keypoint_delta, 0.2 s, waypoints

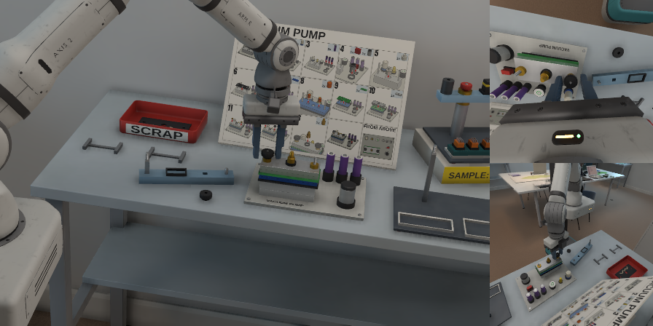R 103 762 1515, 1 100 0, -100 1 -8, 35. Base. Camera 863, 3 46 89, 100 -7 0

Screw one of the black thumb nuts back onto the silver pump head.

R500500500491500526509500474
